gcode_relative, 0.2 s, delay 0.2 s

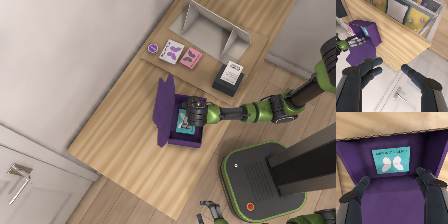R 465 -360 909, 15 -6 -99, 40 91 0, 103, tips 0 -59 150, 12 61 150, -12 62 151. L 534 57 1020, 25 -71 -66, 53 67 -52, 40, tips 0 29 146, 12 -28 146, -12 -28 146. Base. Camera 657 26 2144, -8 -32 -94, -97 26 0

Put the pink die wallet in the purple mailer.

T1 G91 G1 X-20.1 Y-41.6 Z14.4 A-0.2 B0.3 C-3.0 S125.0
T1 M100 (thumb) 0.0 -5.7 -1.4
T1 M100 (index) 0.0 3.9 -0.8
T1 M100 (middle) 0.0 2.9 -0.8
T2 G91 G1 X0.0 Y0.0 Z0.0 A0.0 B0.0 C0.0 S40.3
